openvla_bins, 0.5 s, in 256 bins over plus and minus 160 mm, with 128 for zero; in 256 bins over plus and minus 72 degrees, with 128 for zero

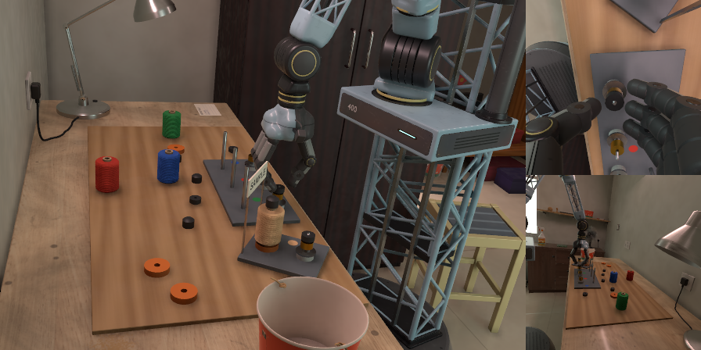R 42 6 1281, -11 91 41, -98 -2 -21, 30, tips 0 -28 176, 30 26 178, 0 26 178, -30 25 178. Camera 623, 11 -91 -41

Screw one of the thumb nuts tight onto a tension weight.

129 128 128 139 36 87 50 128 128 128 128 128 128 128 128 128 128 128 128
